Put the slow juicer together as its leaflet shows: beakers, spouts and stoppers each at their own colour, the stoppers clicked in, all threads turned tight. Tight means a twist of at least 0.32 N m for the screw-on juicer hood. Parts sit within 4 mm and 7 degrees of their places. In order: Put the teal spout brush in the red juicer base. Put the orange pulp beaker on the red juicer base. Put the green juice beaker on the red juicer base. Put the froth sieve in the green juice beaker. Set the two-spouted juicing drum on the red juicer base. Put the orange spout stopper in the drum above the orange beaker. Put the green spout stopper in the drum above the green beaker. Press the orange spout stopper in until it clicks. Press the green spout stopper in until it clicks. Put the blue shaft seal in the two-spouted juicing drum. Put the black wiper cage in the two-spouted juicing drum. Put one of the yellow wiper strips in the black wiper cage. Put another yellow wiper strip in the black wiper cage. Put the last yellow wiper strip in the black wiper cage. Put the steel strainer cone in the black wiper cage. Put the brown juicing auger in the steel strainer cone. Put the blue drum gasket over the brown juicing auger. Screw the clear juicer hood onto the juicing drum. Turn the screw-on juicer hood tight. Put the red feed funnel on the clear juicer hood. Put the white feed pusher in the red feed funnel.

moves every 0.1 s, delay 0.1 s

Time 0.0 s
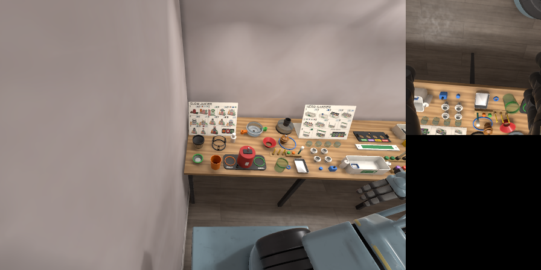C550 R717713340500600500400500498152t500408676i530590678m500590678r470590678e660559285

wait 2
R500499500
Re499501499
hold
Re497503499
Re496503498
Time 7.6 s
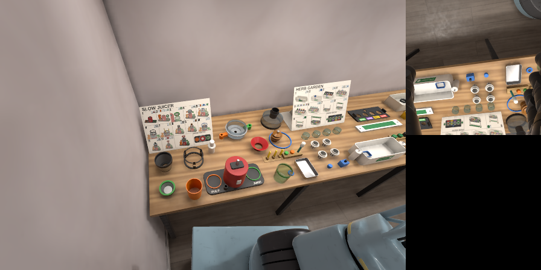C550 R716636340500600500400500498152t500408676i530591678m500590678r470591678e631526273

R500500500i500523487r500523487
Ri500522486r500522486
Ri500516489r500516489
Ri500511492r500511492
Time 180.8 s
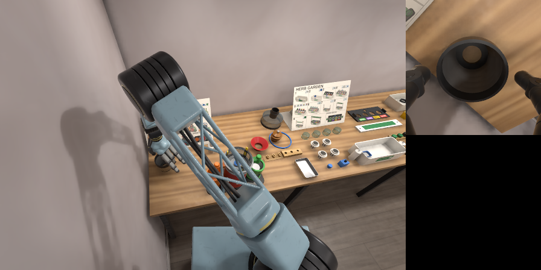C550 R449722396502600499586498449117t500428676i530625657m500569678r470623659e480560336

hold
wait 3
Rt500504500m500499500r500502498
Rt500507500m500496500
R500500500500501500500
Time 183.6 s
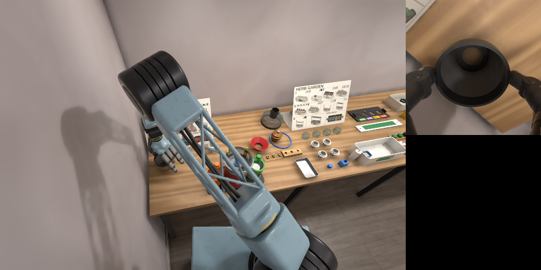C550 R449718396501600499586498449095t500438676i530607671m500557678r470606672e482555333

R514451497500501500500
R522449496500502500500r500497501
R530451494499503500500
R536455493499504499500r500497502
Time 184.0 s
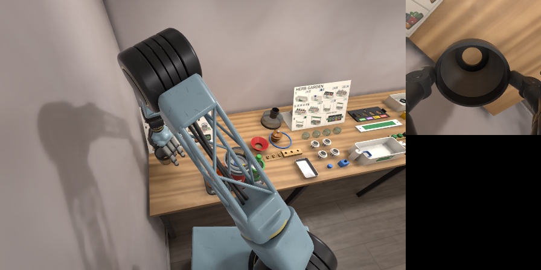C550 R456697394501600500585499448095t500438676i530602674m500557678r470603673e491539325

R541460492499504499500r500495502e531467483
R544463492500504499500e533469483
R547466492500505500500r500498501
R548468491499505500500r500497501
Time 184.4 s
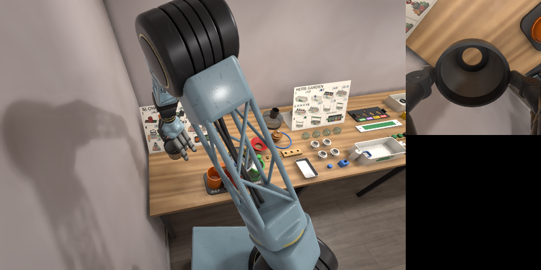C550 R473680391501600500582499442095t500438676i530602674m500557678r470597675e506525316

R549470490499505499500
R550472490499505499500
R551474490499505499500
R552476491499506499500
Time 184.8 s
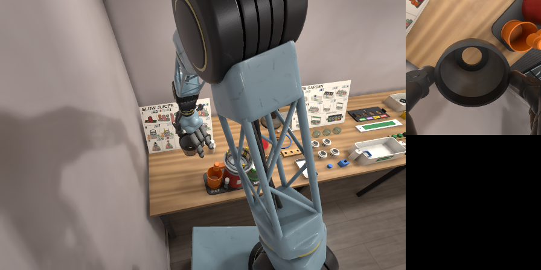C550 R495667387501600499577499436095t500439676i530602674m500557678r470594676e520515308

R553479490499505499500
R554481489499505499500
R555483489500505499500
R555485490500504499500
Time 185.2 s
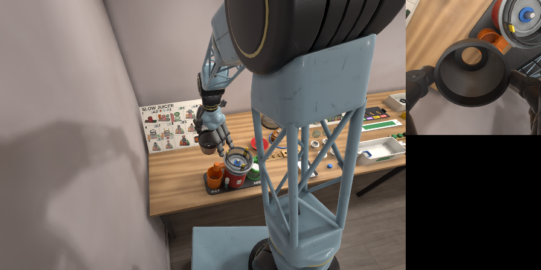C550 R518658383501600499572499431095t500439676i530602674m500557678r470594676e533509299

R555487490499504499500
R554491490499504500500
R547501491
R536510494500502499500
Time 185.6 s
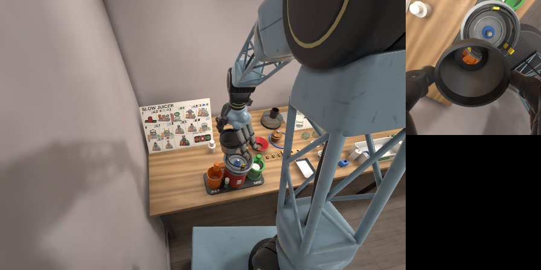C550 R541654379500600499568499427095t500439676i530602674m500557678r470594676e542506294

R520515497
R507513499
R501507499
R500502500
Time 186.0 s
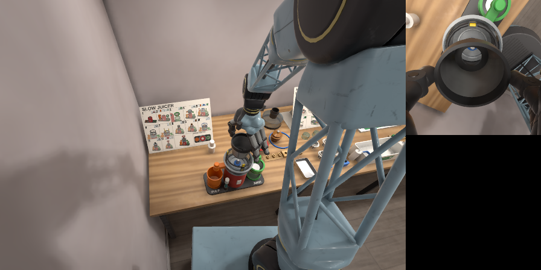C550 R549659377501600499567498426095t500439676i530602674m500557678r470594676e542507298

hold
hold
R500502500
R500505500
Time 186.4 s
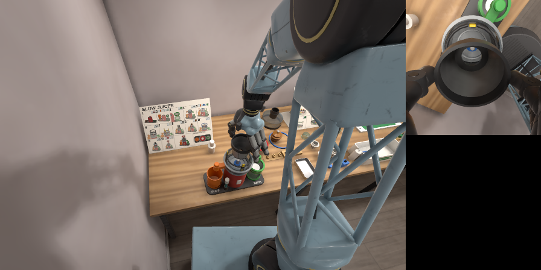C550 R549660378501600499567498426095t500439676i530602674m500557678r470594676e541507298

R500508500
R500509500499500500500
R500513500
R500517500
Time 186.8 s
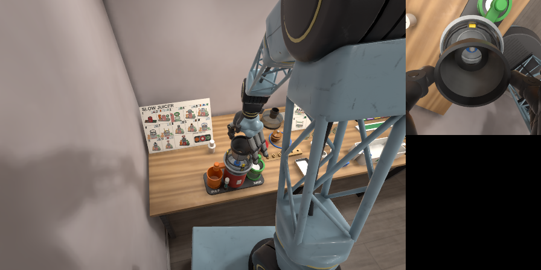C550 R548664378501600498567498426095t500439676i530602674m500557678r470594676e540509302

R501519500499500500500
R501518500
R500519500
R500519500
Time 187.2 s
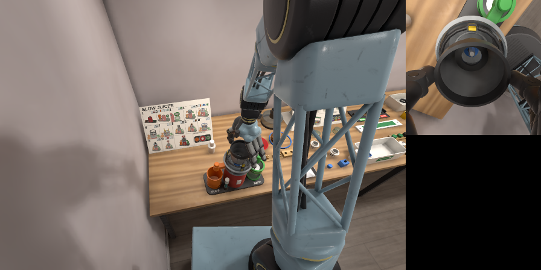C550 R549673377501600497567497426095t500439676i530602674m500557678r470594676e537512310

R500519500
R500518500
R500514500
R500510500
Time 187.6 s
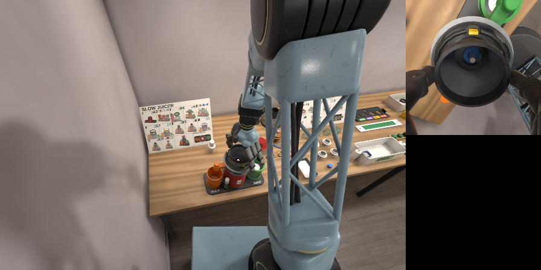C550 R549680378501600497567497426095t500439676i530602674m500557678r470594676e535515316

hold
hold
hold
R500500500
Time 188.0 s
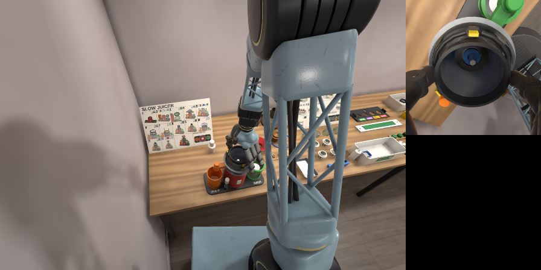C550 R549682378501600497567497426095t500439676i530602674m500557678r470594676e535516317

Rt500510500i500505497m500484500
Rt500503500i500502499m500495500
R500500500500501500500t500499500i500501500m500501500
Ri500499500
Rt500499500
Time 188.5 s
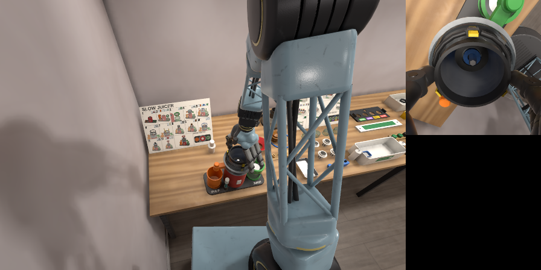C550 R549682378501600497566497425098t500438676i530602674m500559678r470594676e535516318

Rm500500501
Rt500497500i500505497m500501500r500506497
Rt500497501
R500499500i500504498
R500495499500499500500t500491500i500520485m500507500r500526482
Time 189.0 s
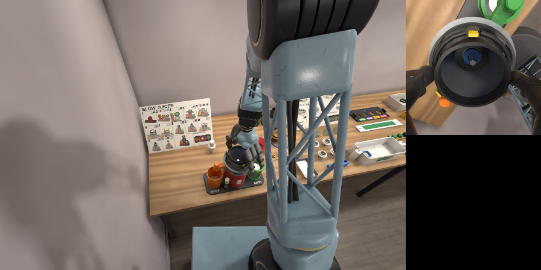C550 R549682378501600497566497425102t500435676i530605672m500560678r470599674e535516317

R500490499t500493499r500525483
R500485500t500495499
R501484500t500502499
R501490500t500504500
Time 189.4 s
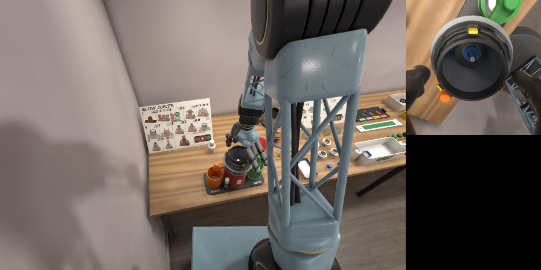C550 R549677378501600497567497426115t500428676i530623658m500566678r470623658e536513313

Rt500503500i500501499
hold
hold
R506497506t500501500m500499500
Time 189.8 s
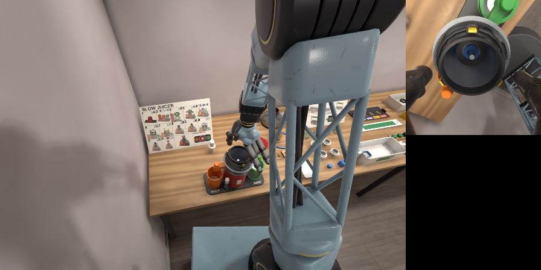C550 R549675377501600497567497426112t500431676i530624657m500567678r470624657e536513312

R514497514t500504500m500495500
R525504524t500508500m500492500
R535512532t500511500m500490500
R541517538500499499500t500509500m500489500
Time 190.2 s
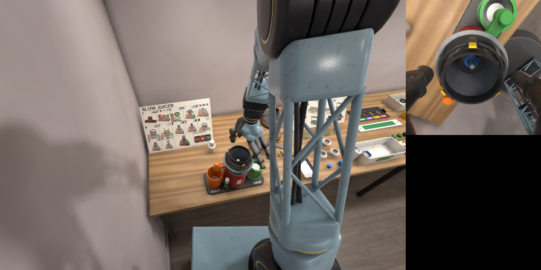C550 R556676385501600497567497426102t500435676i530624657m500561678r470624657e538517321

R543518541t500507500m500488500
R543518541500499499500t500505500m500488500
R544518542t500506500m500488500
R544519542t500507500m500489500
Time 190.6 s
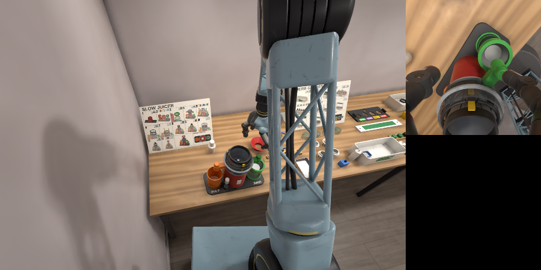C550 R575684403502600495568495427080t500443676i530625657m500547678r470624657e544528340

R544519541501499499500t500508500m500489500
R544518541t500510500m500488500
R543518542501499499500t500511500m500488500
R544518542t500512500m500495500e527534531
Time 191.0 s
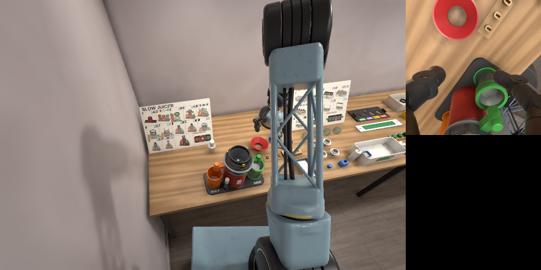C550 R594692421503600495569494428058t500452676i530624657m500534678r470624657e554542355

R544518542t500512500m500495500e529536529
R544518541501499499500t500512500e528538528
R542518541t500503499m500495499e527540526
R537517537501500499500t500512497i500495504m500480494r500496504e525538522
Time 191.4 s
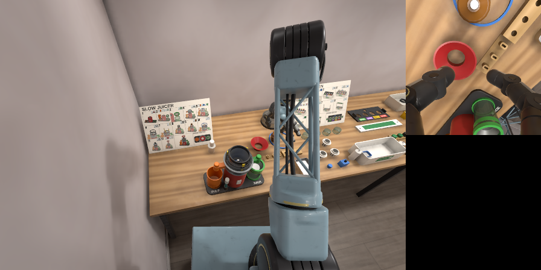C550 R612700439504600494570493429038t500465676i530625657m500527678r470624657e566559368

R531515530t500503500i500501500m500499500r500501500
R520513520t500504500i500501499m500504501
R510512510t500501501
R504507504
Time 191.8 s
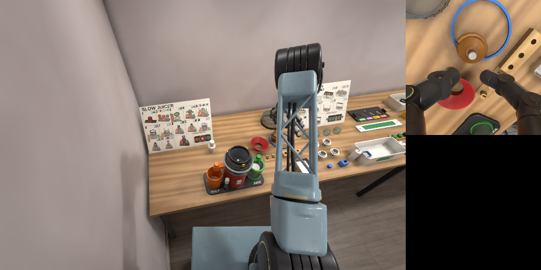C550 R624707451504600494570493429030t500470675i530624657m500523677r470624658e573571374

hold
hold
hold
R499509499
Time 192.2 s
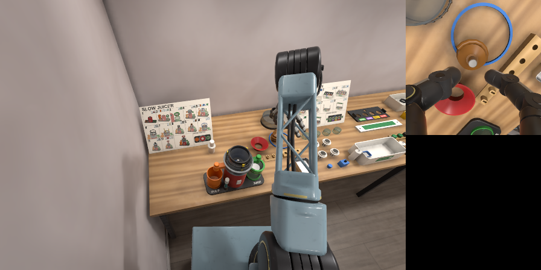C550 R624708451505600495570493429031t500471676i530624657m500526678r470623658e573571374

R499519497
R499527497
R500527498
R500521499
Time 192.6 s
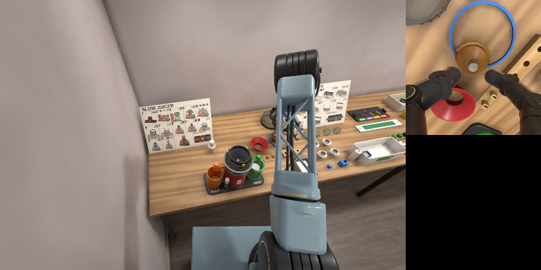C550 R624717450505600495570493429031t500471676i530624657m500526678r470623658e574577376

R500514499
R500506500
hold
hold
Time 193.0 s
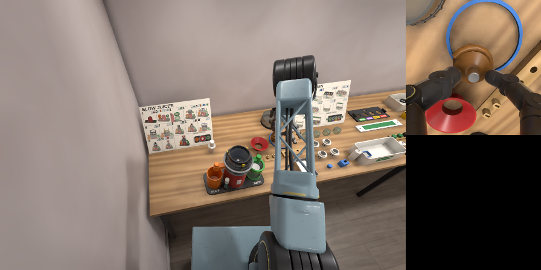C550 R624722450505600495570493429031t500471676i530624657m500526678r470623658e574579377

R499500500
Rt500501500m500499500
R500500499t500505500m500496500
R501500499
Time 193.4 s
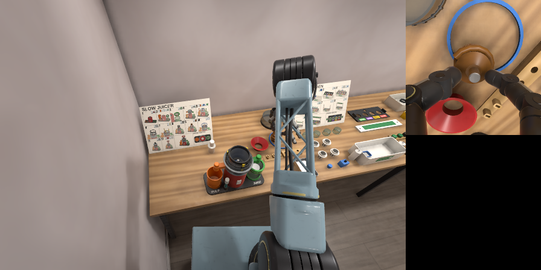C550 R624722450505600495570493429029t500472676i530624657m500525678r470623658e574579377

Rm500496500
Rt500504500m500496500
Rt500504500m500496500
Rt500504500m500496500
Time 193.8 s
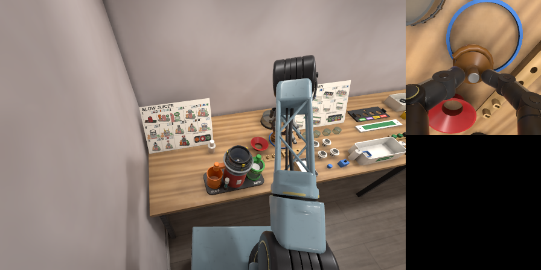C550 R624722450505600495570493429019t500478676i530624657m500520678r470623658e574579377

Rt500504500m500496500
Rt500504500m500496500
Rt500504500m500496500
Rt500502499m500495498r500501499
Rt500508496i500494505m500486494r500498502
Rt500514494i500493506m500478490r500494505
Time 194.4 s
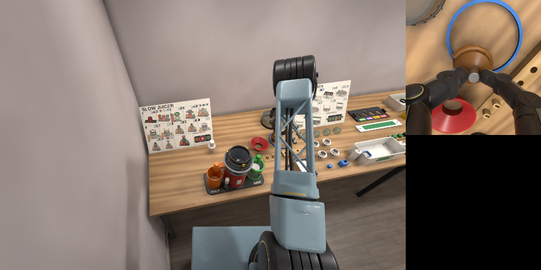C550 R624722450505600495570493429012t500481676i530623658m500516678r470622659e574579377

R500500500t500515493i500492506m500477489r500491507
Rt500515494i500492506r500491507
Ri500492506m500477490r500494505
Ri500492505r500497502
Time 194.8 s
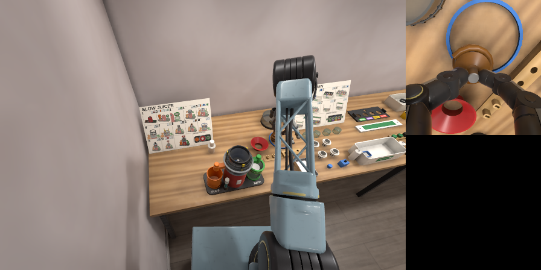C550 R624722450505600495570493429010t500482675i530613666m500515677r470610669e574579377

Ri500492505
Ri500492505r500498501
Ri500492505r500497502
Ri500492505r500497502
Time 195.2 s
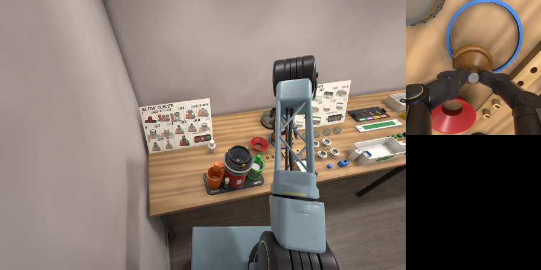C550 R624722450505600495570493429010t500482675i530604672m500515677r470607671e574579377

Ri500492504r500497502
hold
hold
Ri500498501
hold
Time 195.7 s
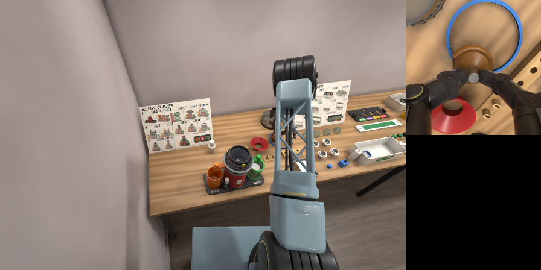C550 R624722450505600495570493429010t500482675i530595676m500515677r470605672e574579377

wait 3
R500498500
R500496500
R500492500
R500490499
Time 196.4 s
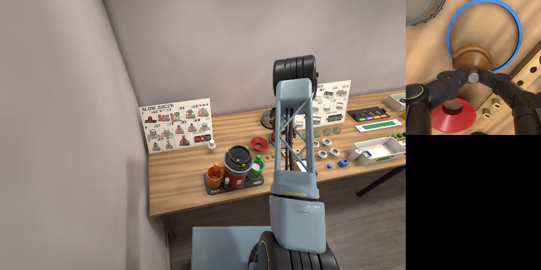C550 R624721450505600495570493429010t500482675i530595676m500515677r470605672e574578377

R500490499
R499488499
R497476497
R493462494
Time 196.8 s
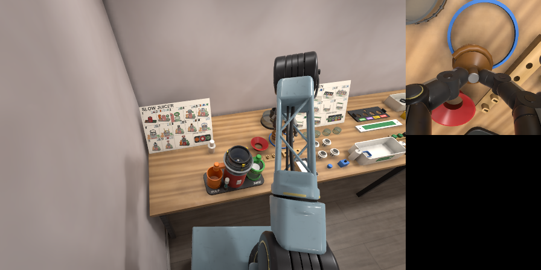C550 R624714449505600495570493429010t500482675i530595676m500515677r470605672e573573375

R485452487
R479451480499499500500
R473454476
R470458472
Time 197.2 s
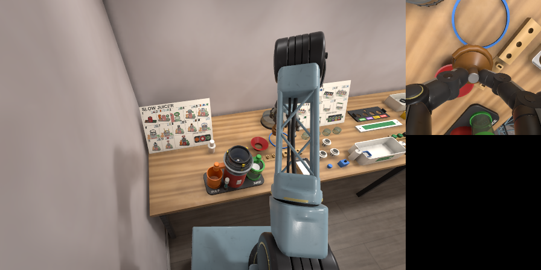C550 R616694442505600496570494429010t500482675i530595676m500515677r470605672e565555365

R467462469
R466464468
R465466468
R465467467
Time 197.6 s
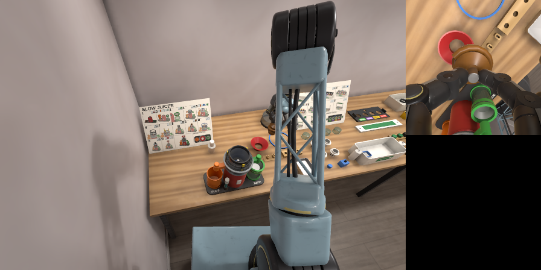C550 R601679428505600496570494429010t500482675i530595676m500515677r470605672e555537351

R465469466
R464470465499499500500
R462472465
R462473464
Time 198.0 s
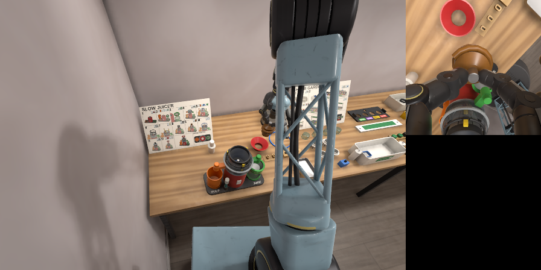C550 R586666413505600496571494430010t500482675i530595676m500515677r470605672e546523333

R461476464
R460478463
R460480462
R459481462
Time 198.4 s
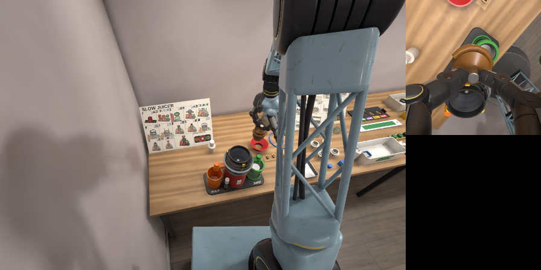C550 R569656397505600496571494430010t500482675i530595676m500515677r470605672e542513314

R459483462499499501500
R460486463
R466497468
R473507475
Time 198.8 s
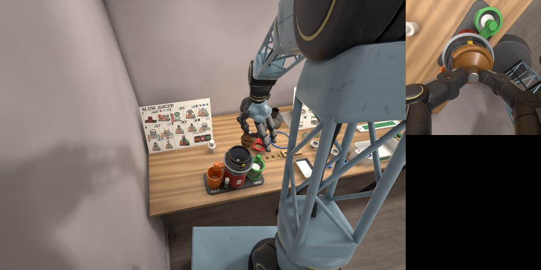C550 R553651382505600497572494431010t500482675i530595676m500515677r470605672e543506297

R484513486
R494512494499500500500
R499507499
hold
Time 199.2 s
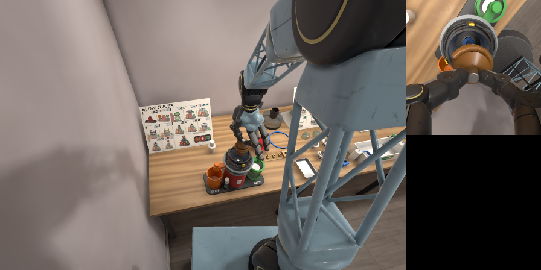C550 R548656377505600495572493431010t500482675i530595676m500515677r470605672e541507297

R500500500
hold
hold
hold
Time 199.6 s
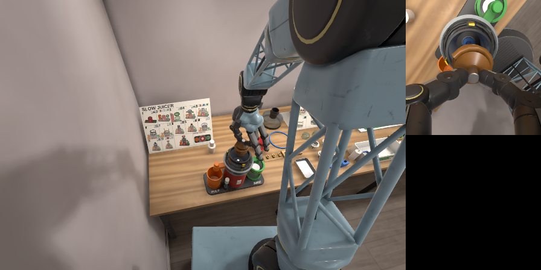C550 R548656377505600495572493431010t500482675i530595676m500515677r470605672e541507297

R500502500
R500505501
R500508501
R500510500499499499500
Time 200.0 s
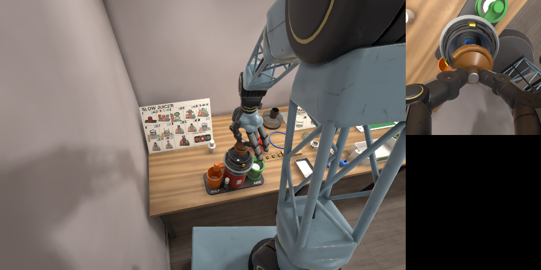C550 R548658378505600495572493431010t500482675i530595676m500515677r470605672e540507299

R500515499
R500522500500498499500
R500525500
R500524500
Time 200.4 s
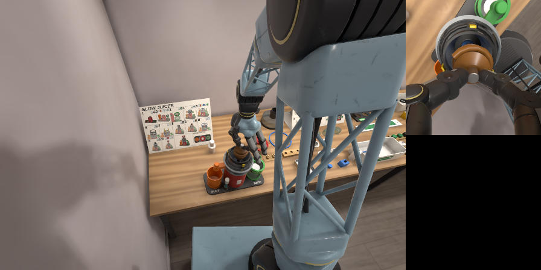C550 R548667378506600494573491432010t500482675i530595676m500515677r470605672e536510306

R500518500
R500511500
R500504500
R500501499
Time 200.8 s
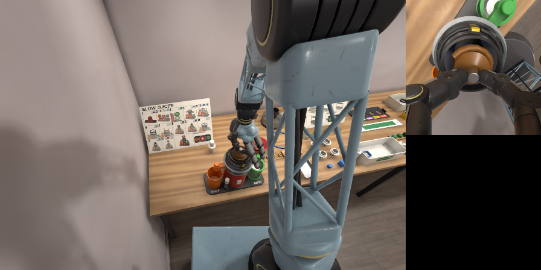C550 R548673378506600495573492432010t500482675i530595676m500515677r470605672e535513311

hold
hold
R500504500
R500509500e502504508
R500511500
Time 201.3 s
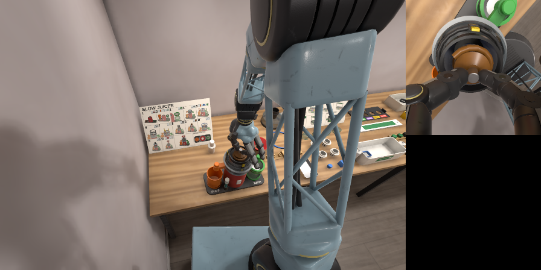C550 R548675378506600495573492432010t500482675i530595676m500515677r470605672e535513313

R500509500
R500504500
R500501500
hold
